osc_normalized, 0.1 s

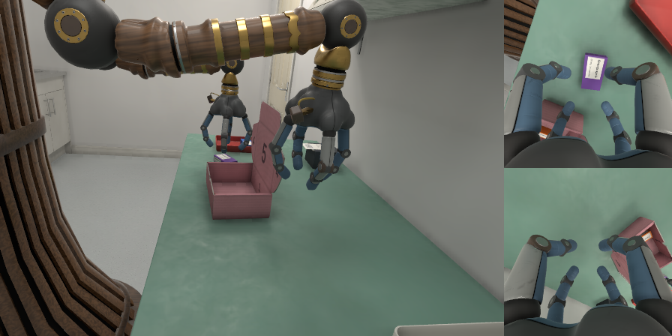R 690 -279 1042, -3 10 -99, -8 99 11, 64, tips 0 -42 179, 41 0 179, 0 41 179, -42 0 179. L 550 209 946, -1 0 -100, 15 99 0, 91, tips 0 55 179, 55 0 178, 0 -55 179, -55 0 179. Base. Camera 483 -849 1266, 15 92 -36, 99 -12 9

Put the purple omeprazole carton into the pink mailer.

[0.000, 0.000, 0.000, 0.000, 0.000, 0.000, 0.35, 0.000, 0.000, 0.000, 0.000, 0.000, 0.000, 0.000, 0.000, 0.000, 0.000, 0.000, 0.000, 0.010, 0.033, -0.010, -0.014, -0.001, -0.070, 0.07, 0.000, 0.000, 0.000, 0.000, 0.000, 0.000, 0.000, 0.000, 0.000, 0.000, 0.000, 0.000, 0.000, 0.000, 0.000]
